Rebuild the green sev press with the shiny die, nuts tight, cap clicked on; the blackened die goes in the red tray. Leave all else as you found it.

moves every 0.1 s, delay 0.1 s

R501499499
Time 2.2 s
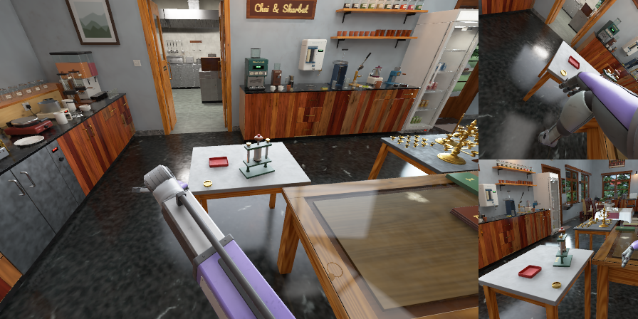C531 R438635393500600500496500600093t515490622i521603619m504605623r487605619l472601598e459591347 E498531

R501497499
R501492500e499493500
R501486500e499487500
R501479500e499480500
R501474499e499476500
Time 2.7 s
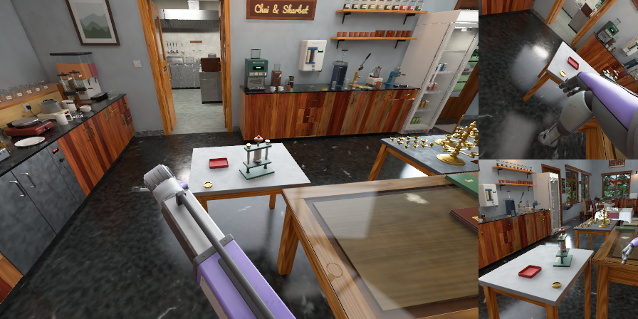C531 R440639390500600500495500600093t515490622i521603619m504605623r487605619l472601598e462596344 E498531

R501469499e499471500
R501471499e499473500
R501474499e499476500
R501479499e499480500
R501477500e500478501
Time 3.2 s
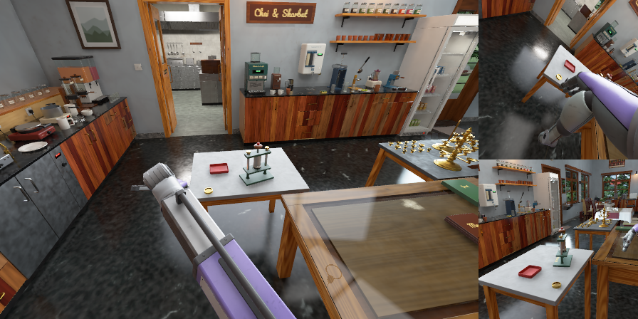C531 R437632394500600500496500600093t515490622i521603619m504605623r487605619l472601598e458589348 E498531

R501476500e500477501
R501476500e499477500
R501479499e499479499
R501477499e500478500
R501478499e500479500
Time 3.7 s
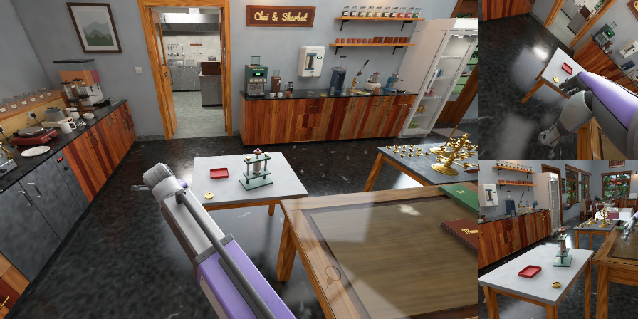C531 R437635394500600500497500600093t515490622i521603619m504605623r487605619l472601598e458592348 E498531

R501478499e500479500
R501479500e499480500
R502481500e499482500
R502487499e500487500
R501493499
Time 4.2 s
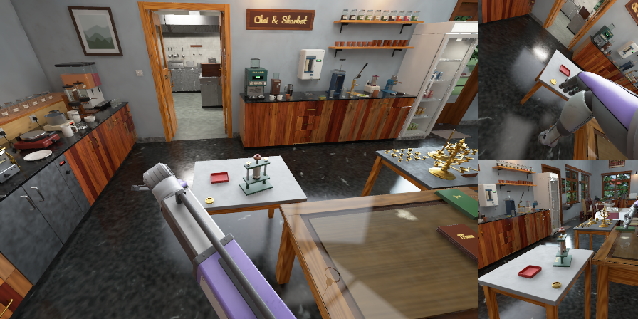C531 R437633392500600500496500600093t515490622i521603619m504605623r487605619l472601598e458590347 E498531

hold
hold
hold
hold
hold
B506503500
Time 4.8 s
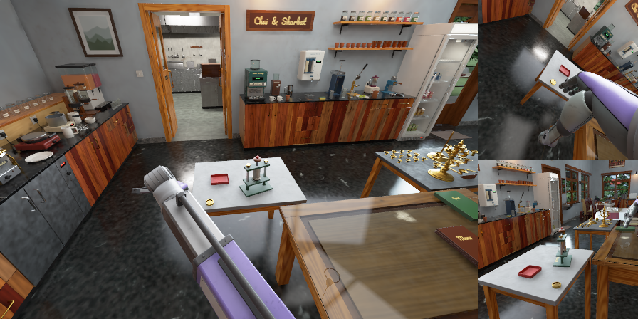C531 R433639391500600500496500600093t515490622i521603619m504605623r487605619l472601598e454595345 E498531

B515509500
B526516500
B535522500
B543527500
B548530500
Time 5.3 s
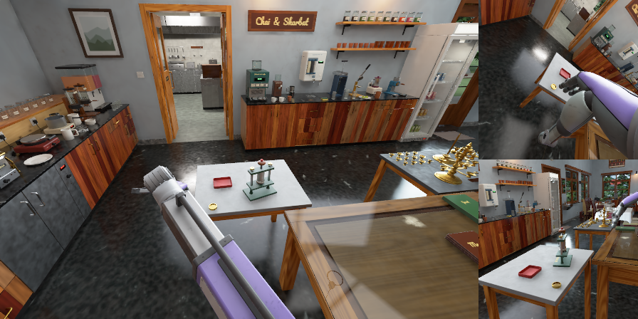C531 R431636398500600500496500600093t515490622i521603619m504605623r487605619l472601598e452592352 E498531

B552533500
B554534500
B554533500
B551531500
B546528500
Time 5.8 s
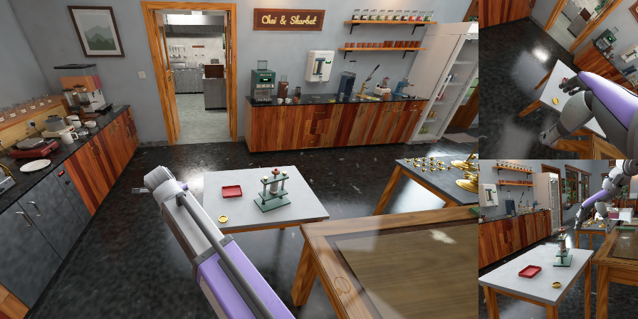C531 R435637397500600500495500600093t515490622i521603619m504605623r487605619l472601598e458593348 E498531

B539524500
B530518501
B520513500
B509506500
R502498498 B507501500
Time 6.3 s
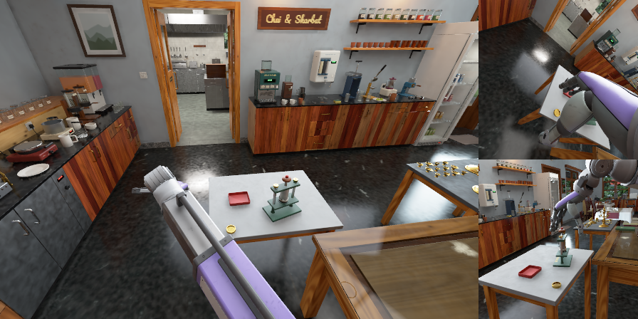C530 R438634393500600500495500600093t515490622i521603619m504605623r487605619l472601598e460589346 E498531

B514499500
B527498500
B538498500
B547498501
B552498501
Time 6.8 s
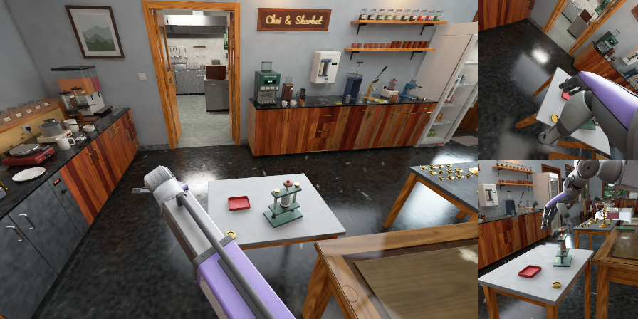C531 R439637396500600500497500600093t515490622i521603619m504605623r487605619l472601598e460593347 E498531

B555497500
B556497500
B551497500
B546497500
B537498500
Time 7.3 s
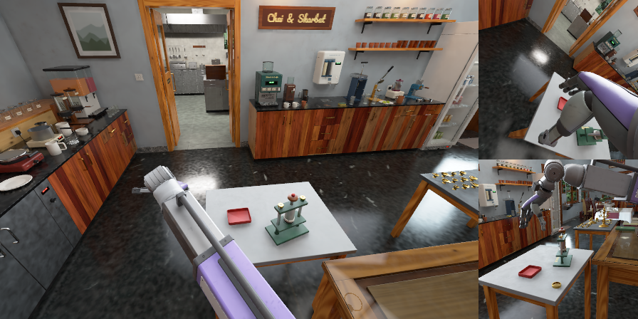C530 R435637395500600500493500600093t515490622i521603619m504605623r487605619l472601598e457593347 E498531

B527499501
B515500500
hold
hold
hold
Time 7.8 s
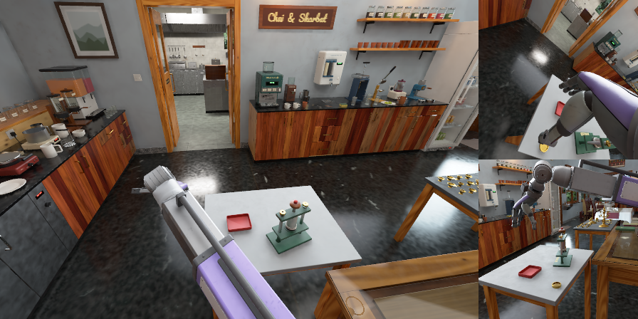C531 R435639393500600500496500600093t515490622i521603619m504605623r487605619l472601598e457595347 E498531

hold
hold
hold
hold
E495508
E483530
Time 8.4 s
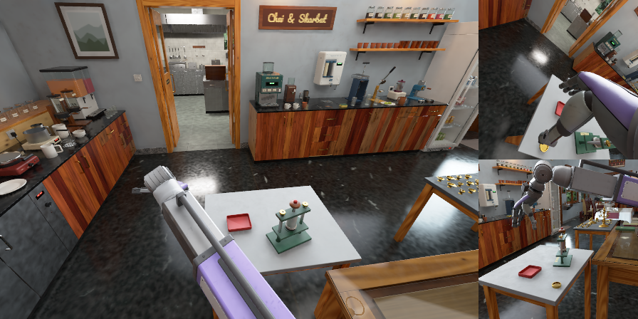C531 R435639394500600500496500600093t515490622i521603619m504605623r487605619l472601598e457595349 E498531

E469556
E461570
E466562
hold
hold
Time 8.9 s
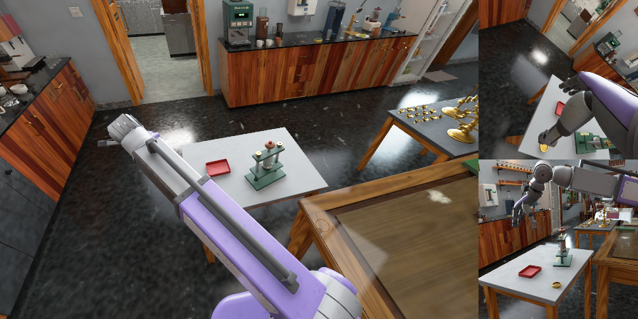C545 R412629387500600500483500598093t515490622i521603619m504605623r487605619l472601598e439585344 E488548

hold
hold
hold
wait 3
Ri498500500m500487501r500495501l500499500
Ri496500500m500463495r500474502l501486506
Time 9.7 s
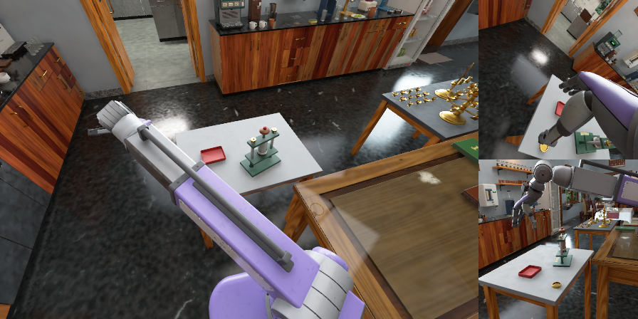C549 R407628385500600500479500598093t515490622i521603619m504605623r487605620l472601598e436583343 E488549

Ri495500500m501441477r501442488l504458504
Rm502448467r503437465l508440486
Rm502469470r504456462l508448469
Rm501489483r503482470l506472471
Rm501496493l503493484
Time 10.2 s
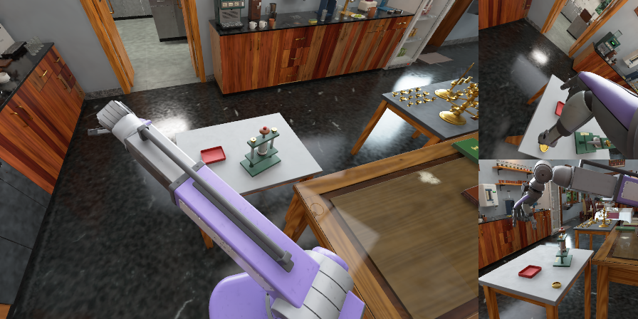C549 R407628385500600500479500598065t515490622i516603619m506538590r491533585l480534579e436583343 E488549

Rl502499496
R503496501t500503500i500497501r500499497l502499496
R507489503t500507500i499494502
R516485507500499500500t500510500i499492502
R530487515500497500500t500511500i499491502r500500499
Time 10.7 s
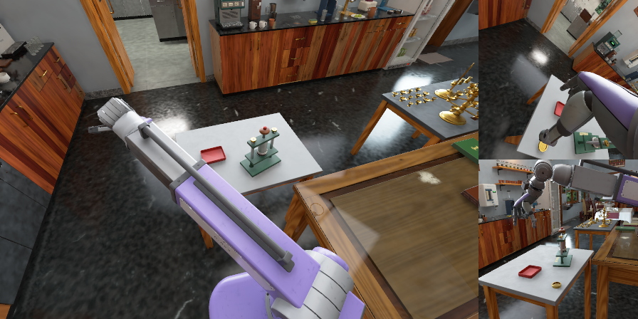C549 R409625386500600500479500598058t515495622i515599620m507536587r491531579l481532572e437582344 E488549

R543492522500496500500t500510497i500491498
R551496525500496500500t500511490i500491494
R553499526500496500500t500510487i500490489
R553502526500495500500t501509488i501490486
R552504526500495500500t501509492i502490490
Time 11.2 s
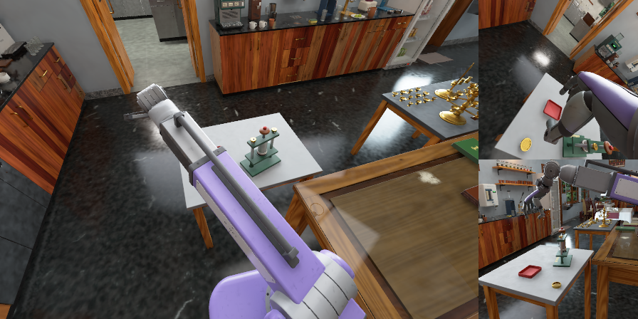C549 R431623397500600499472501596033t515512611i515583613m507536587r491531579l482532571e456580352 E488549

R552505526500496500500t501509494i502490494
R553505527501496500500t501510496i501491498
R552506526501496500500t501508498i501493498m500500498r500499498l501500499
R552507526500496500500t500500499i500499500m500500499r500500499l501500500
R552507526500496500500t500501500i500499500
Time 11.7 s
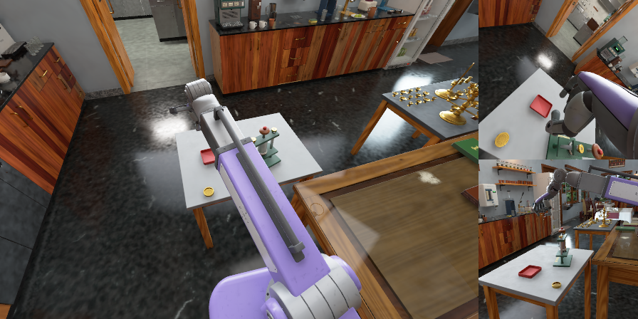C549 R457626411500600500465500593012t517526604i517570604m507536586r491531578l482532571e480582363 E488549

R552508526500495500500t500506498i501492497m500500499r500500499l501500499
R552509526501495499500t500499500i500500501m500500501r499500500l501500500
R552509526501496499500t500501500i500499500r499500500
R552509526500496500500t500498501i499503502r500500501l500500501
R551510526500496500500
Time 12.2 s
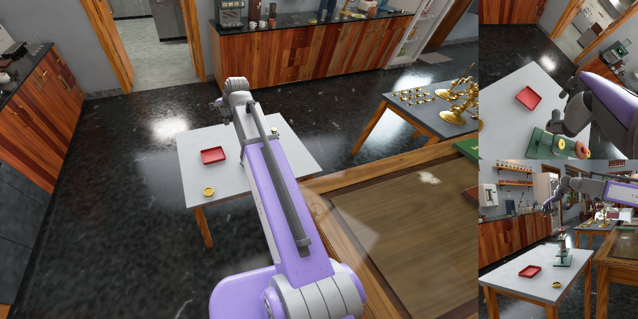C549 R483631424500600500457500590011t517526604i518568605m507536587r491531578l482532570e502586376 E488549

R551511526500496500500
R551512525500496500500i500501500r500500499
R551513525500496500500
R551514525501496499500
R550515525501496499500
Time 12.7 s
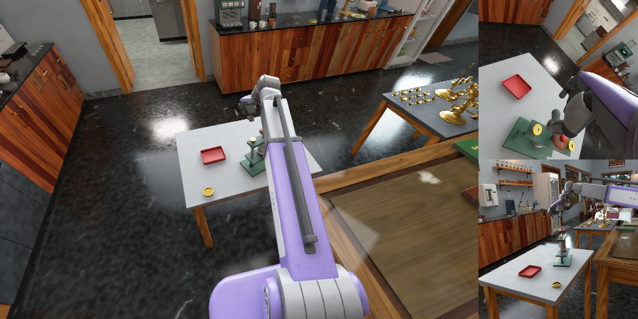C549 R511638439500600500449500586012t517526604i517569605m507536587r491531578l481532571e530592392 E488549

R548517524500496500500
R543519521500496500500
R535522517
R520522509
R507516503501499500500
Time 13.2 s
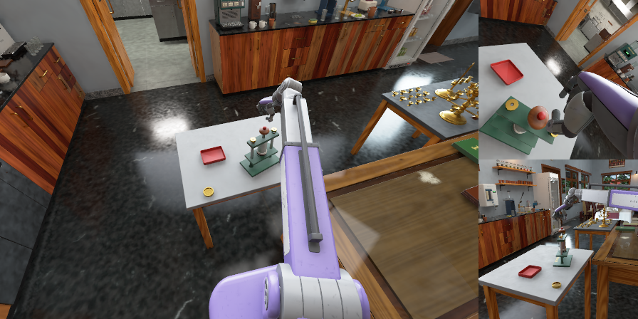C549 R530648448500600500445500583012t517526604i517569605m507536587r491531578l481532571e545599402 E488549

R502508499
hold
hold
hold
hold
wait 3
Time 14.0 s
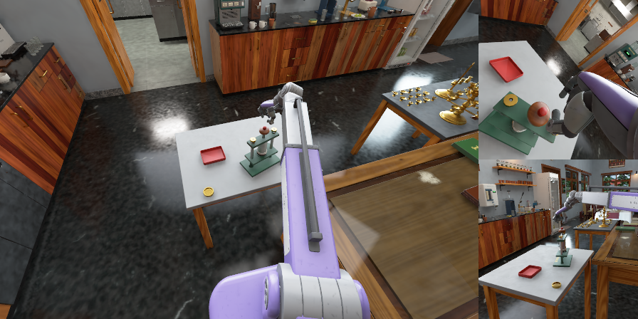C549 R531651449500600500444500583012t517526604i517569605m507536587r491531578l481532571e547603402 E488549

hold
R501498499
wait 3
R500490497
R500484495
R500493491499500500500
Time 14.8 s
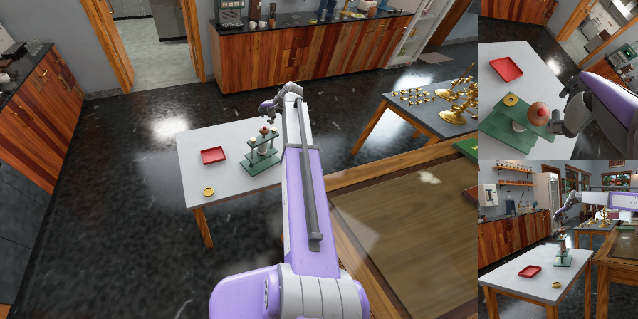C549 R531650448500600500444500583012t517526604i517569605m507536587r491531578l481532571e547602402 E488549

R500510488
R500522490
R500523495
R500515498
hold
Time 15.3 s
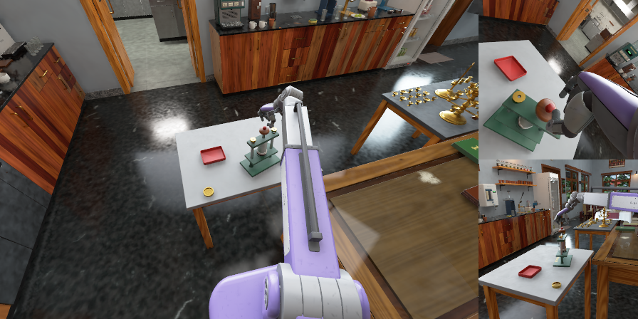C549 R530655444500600499444500583012t517526604i517569605m507536587r491531578l481532571e547606399 E488549

hold
hold
hold
R501507499500500499500
R501514499501500499500t500502500i500498500
R501517500t500505500i500495500
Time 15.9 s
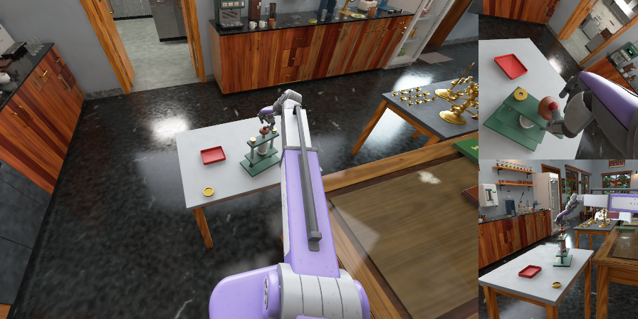C549 R530658444500600499444501583012t517526604i517569605m507536587r491531578l481532571e547608399 E488549

R501514500
R501508499i501495499
Rt500502500i501495499
Ri501495499
Rt500502500i500496500
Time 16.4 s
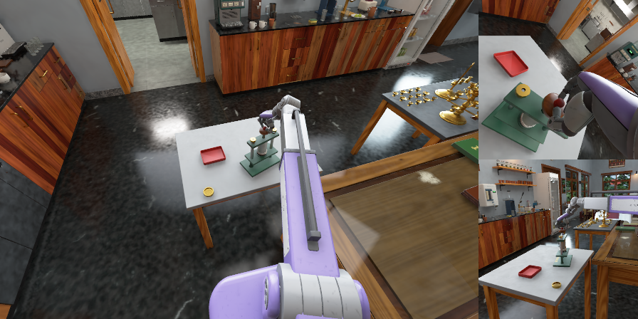C549 R531663445501600500444500583003t517531604i519562604m507536587r491531578l481532571e547613398 E488549

Rt501500499i500499499m500500499l501500500
Rt501504498i501496498m500499497r500499496l501500497
Rt501508496i501492496m500498496l502499496
Rm500498496r500499496
Rt501509496i502490495m500498496r500499496l502500496
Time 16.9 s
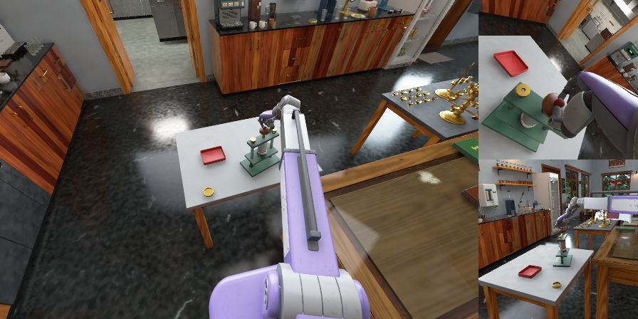C549 R531663445501600500444500583000t518533603i519561604m507535584r491531575l482531568e547613398 E488549

Rm500498496r500499496l502500496
Rm500499496r500499496l501500496
Rm500499496r500499496l501499496
Rm500499496r500499496l501499496
R500496500t502516491i503483489m500499496r500499496l500500497
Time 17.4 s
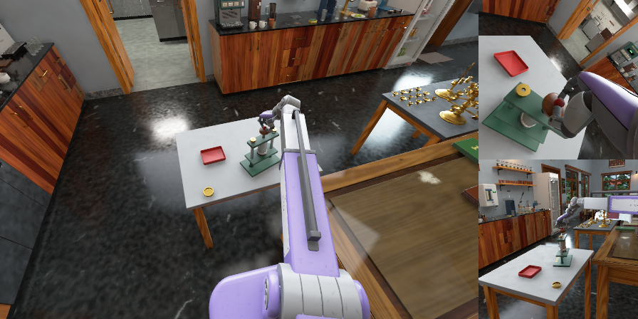C549 R531663445501600500444500583000t518534604i519561604m507532577r492529570l484530561e547613398 E488549

R500489500t503525483i505475480m500500497r500500496
R500480499t504528479i507474476m500500497r500500496l500501499
R500473499t504530476i506473475m500500497l501501499
R499470499m500500497r500500497
R499470500m500500497r500500497
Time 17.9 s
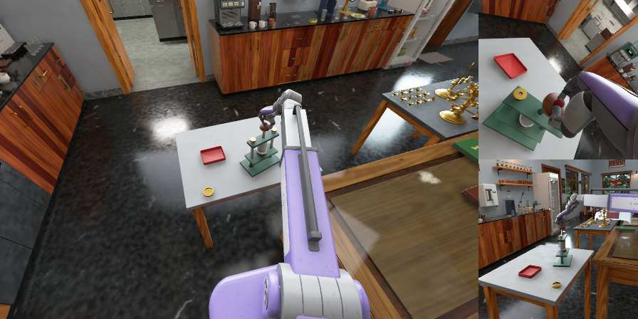C549 R531655444501600500444501583000t518534604i519560604m507532573r492529566l483531558e547608398 E488549

R499471500r500500497
R500475500
R500479500
R500484499
R500487499
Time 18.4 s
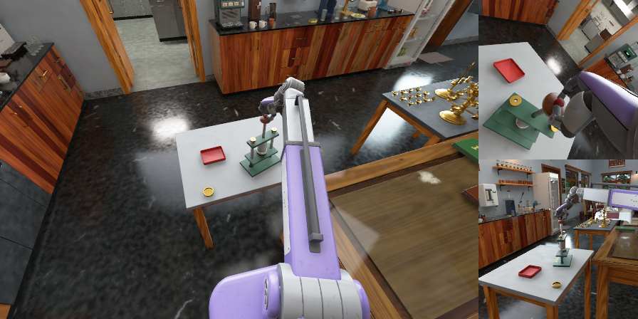C549 R530644445501600500444501583000t518535605i519561605m507532570r492529565l483531557e546598399 E488549

R500489499
R500492499
hold
R501501499
hold
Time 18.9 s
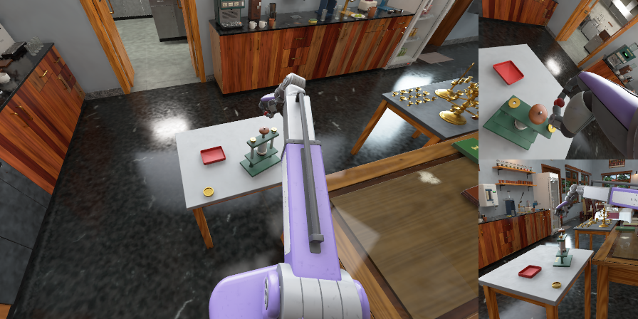C549 R530641445501600500444500583000t518535605i519559603m507532570r492529565l483531557e546594399 E488549

hold
R500499499
hold
hold
R498495499
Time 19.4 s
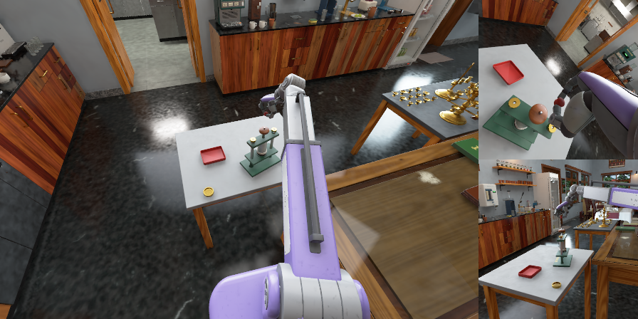C549 R530641445501600500444500583000t518536604i519560604m507532570r492529565l483531557e546595399 E488549

R493494497t503525480i506475481m500500499l500499500
R483503494t502521484i505478485r500500497l500500499
R474517492t501517488i504482489
R466530490t500514490i503484490
R462537489t500512491i503485490l501500501
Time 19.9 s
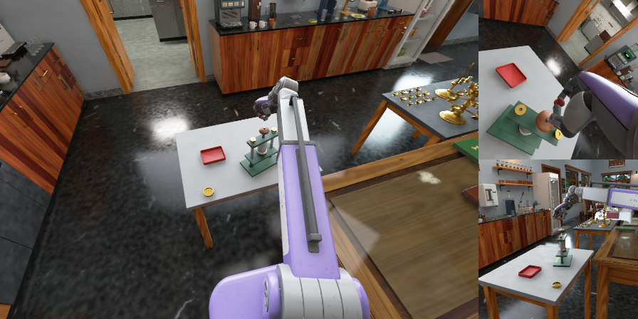C549 R522645443501600500444500583000t519536604i518561605m507532569r492529563l483531555e541596397 E488549

R461541488t500511492i503485491r499500499
R462543489t500510494i501486492
R465544489t500509495i501487492
R466545490
R468546490t501509495i500488493
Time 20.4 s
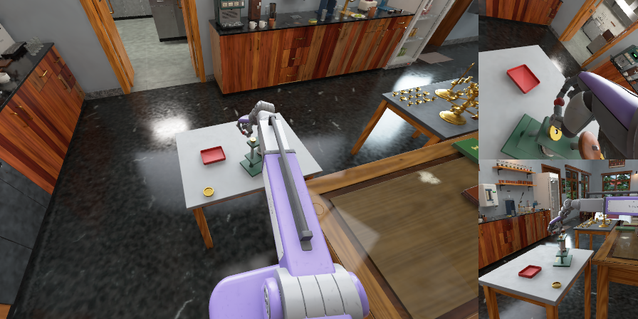C549 R503667438501600500444501583000t517535603i520561605m507532569r492528563l483531556e525615392 E488549

R469547491t501509495
R471549491
R474549492
R476551492t501508495
R478552493
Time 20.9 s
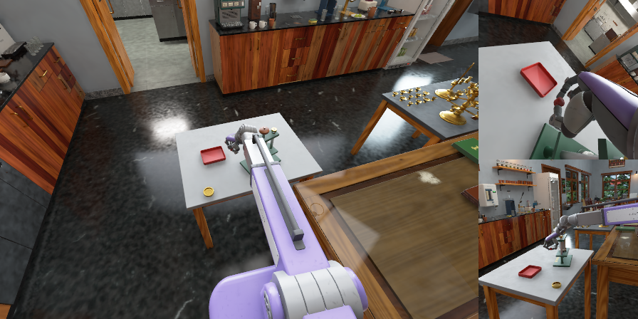C549 R488692434501600500444500583000t517535604i521561605m507532569r492528563l483531556e512636388 E488549

R482554494
R485555495
R490552497
R494546498
R498533498
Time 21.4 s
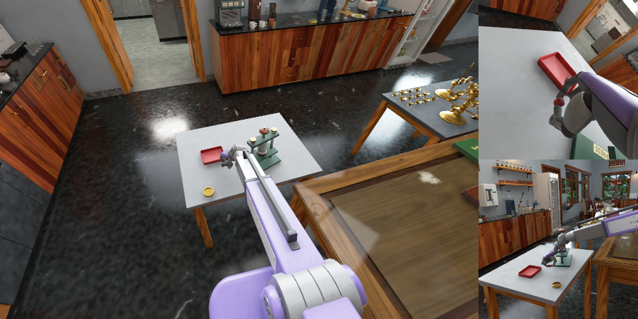C549 R479722432501600500444500583000t517535604i521561605m507532569r492528563l483531556e503663387 E488549

R500522498t501506497i499490494l500500501
R501509499t500502499i499497498r500500499
Rt500499500i501500500r501500500l501500500
Ri502501500r501500500l501500500
Rt500499499r499500500
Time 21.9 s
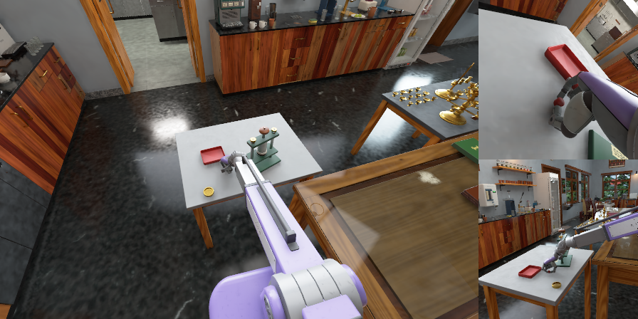C549 R479728431501600500444500583000t517534604i521562605m507532569r492528563l483531556e503668388 E488549

Rt500499499i500501500r499500500
Rt500497501i500503501
Rt499493500i499507501m500501505r500500503l500499504
Rt500491501i498509500m500502509r500499505l500500508
Rt500495500i496508500m500502509r500502509l500499508
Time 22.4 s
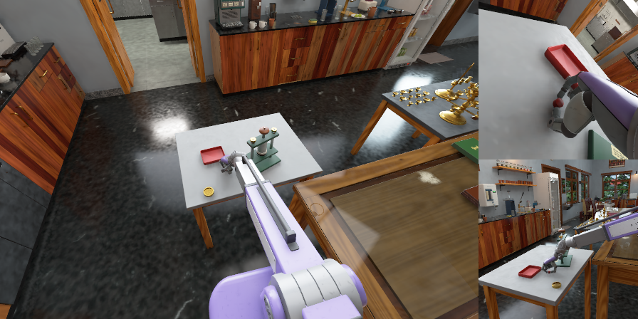C549 R479728431501600500444500583006t517528604i521567606m507532572r492528566l483530557e503668388 E488549

Ri496506500m499503509r500501506l500501509
Ri497503500m499502508l500501505
Ri497501500m500502507r499501503l500501504
Rr499501503
Ri498499500m500501502l500501502
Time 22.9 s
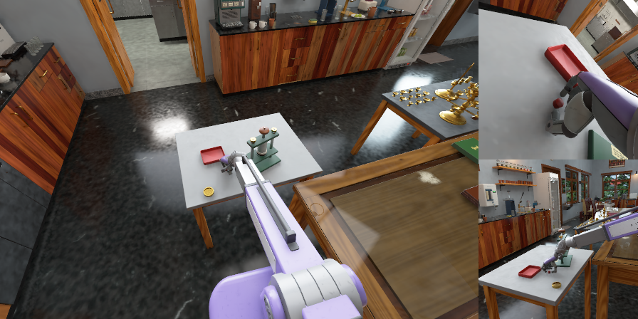C549 R479728431501600500444500583015t517525604i517573605m507536586r491530576l482531568e503668387 E488549

Ri498498500r500501502l500501502
Ri498497500r500501502l500501502
Rl500501502
Ri499497500
hold
Ri499497500
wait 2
Ri498499499
R501495500
R501487500
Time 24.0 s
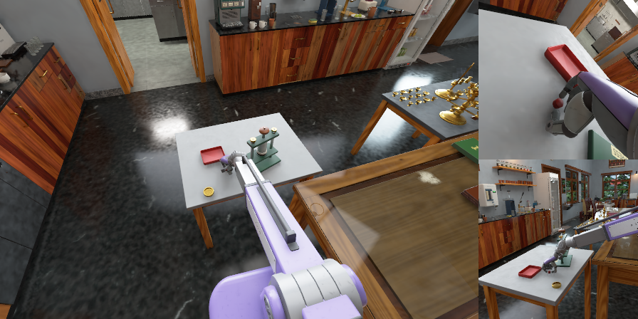C549 R479728431501600500444500583012t517525604i517569605m506536586r491531578l482532570e503668387 E488549

R501480500i499501500
R501477499i500501500
R500481499
R500490499
hold
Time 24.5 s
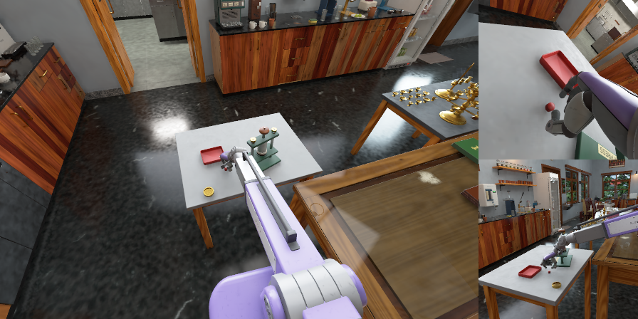C549 R479720431501600500444500583013t517525604i517570605m506536586r491531578l482532570e503661387 E488549

hold
R501499500
Rt501498503i499504505
Rt502489511i498515512
Rt501477516i498526513
Rt499471514i499525509
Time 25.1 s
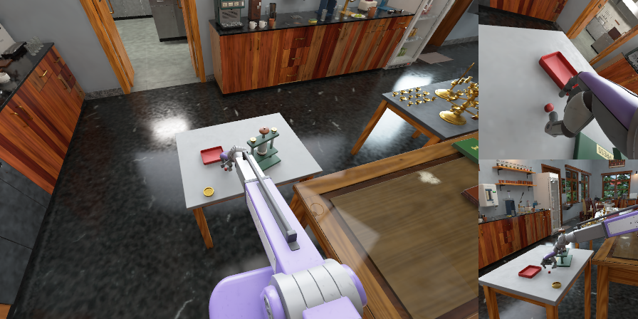C549 R479719431501600500444500583024t519519612i516579614m506536586r491531578l482532570e503661387 E488549

Rt497476507i500519502
Rt499486502
Rt500494500
Rt499498500
R501497499t498501499i500499500
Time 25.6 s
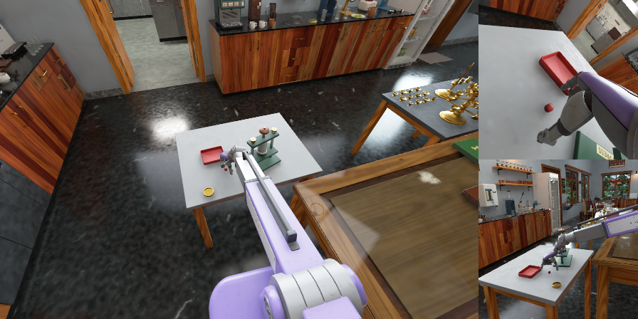C549 R479719431501600500444500583064t517490622i515603619m506536586r491531578l482532570e503661387 E488549

R501488499t498505500i500496502
R501476500t499508500i500493502
R501462500t500510500i500491503
R503452500t500511500i500491502
R508446501t500509500i500492502
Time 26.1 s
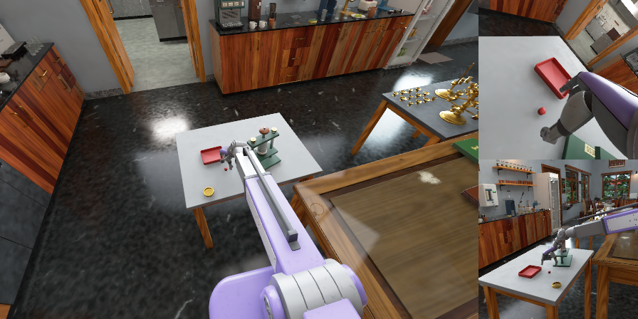C549 R479708431501600500444500583051t515500622i515595621m506536586r491531578l482532570e504653387 E488549

R513445503t500504500i500497501
R518447504t500502500i500498501
R523449506i500498501
R529451507t500498500i500499500
R534453509t500504500i500493501m500499499r500500498l501500500
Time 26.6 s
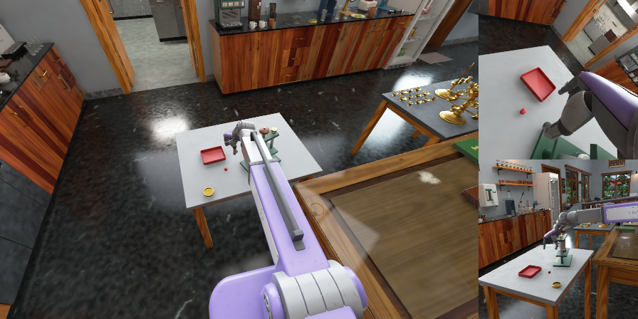C549 R488681434501600500444500583041t515506622i516589622m506536586r491531578l482532570e509631387 E488549

R538458510t500499500i500499500m500500501r500500499l501500501
R540461510t500501500i500499500m500500501
R543465511i500502500l500500501
R546467512
R548471513
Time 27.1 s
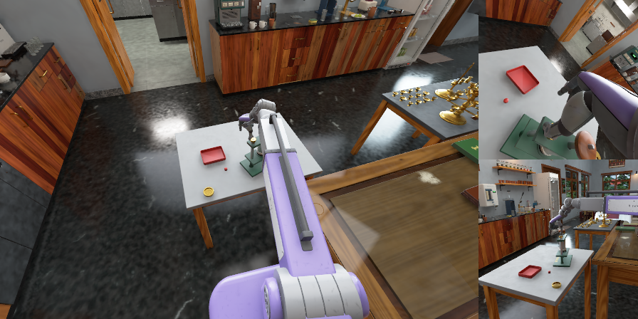C549 R510659440500600500444500583039t515507622i516587623m506536587r491531578l482532570e529610393 E488549

R548476512500500501500
R544484511
R537492509
R523503505
R510510502
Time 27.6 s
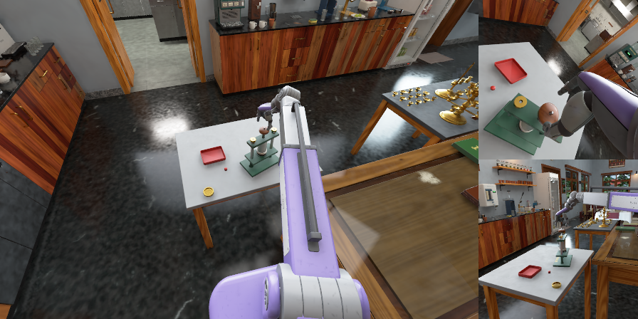C549 R529652445499600500444499583040t515507622i516587623m506536587r491531578l482532570e545605398 E488549

R502509500
hold
hold
hold
hold
R500505500t499504500i499496501
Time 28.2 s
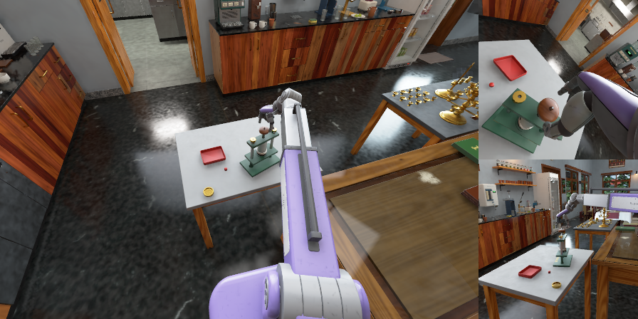C549 R530656445500600500444500583040t515507622i516587623m506536587r491531578l482532570e546607399 E488549

R500512500499500499500t499505500i499494501
R500516500
R500515499t500502500i500496500
R500509499
R500504499t500501500i500498500
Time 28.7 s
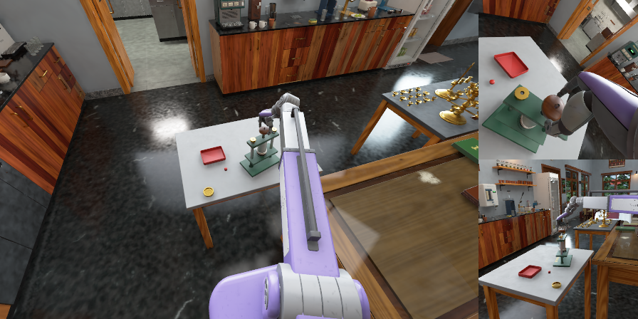C549 R530662445500600499444501583031t515512622i515580623m506536587r491531578l482532570e546612399 E488549

Rt500502500i500496500
R501499499t500503500i500495500
Rt501504500i500497500
Rm500500499
Rt501512498i501491500m500499496r500499496l501500497
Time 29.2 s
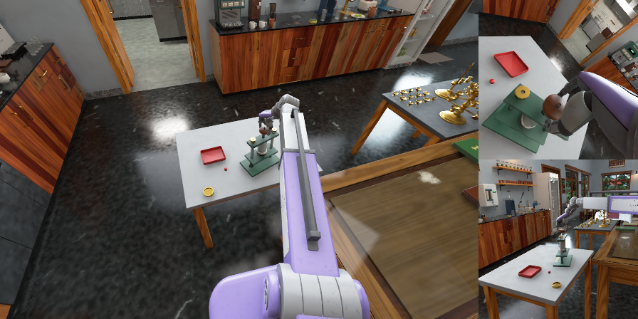C549 R530663445500600499444501583029t515513623i515578623m506536587r491531578l482532570e546613399 E488549

Rt501518496i502483498m500498496l502499496
Ri502482498m500498496r500499496
R500494499m500498496r500499496l502500496
R500486499t500517497m500498496r500499496l502500496
R500476499m500499496r500499496
